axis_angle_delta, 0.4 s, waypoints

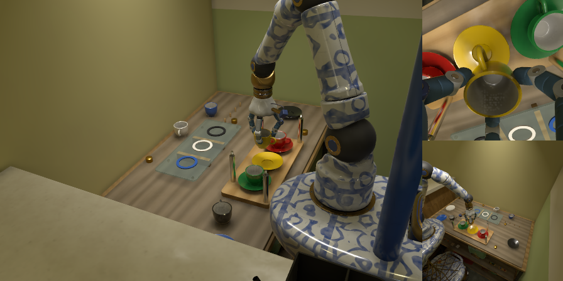R 360 -232 166, 0 1 -100, 82 58 0, 51, tips 0 -33 146, 29 17 146, -29 17 146. Base. Camera -23 793 839, 42 -74 -53, -89 -45 -7

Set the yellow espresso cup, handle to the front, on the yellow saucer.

position: -1.1 -1.7 -4.4; rotation: -0.04 0.01 1.00 8.0; gripper: 3.6; thumb: 0.0 1.1 -0.3; index: -1.4 -0.8 -0.4; middle: 1.5 -0.8 -0.5
base: 0.0 0.0 0.0
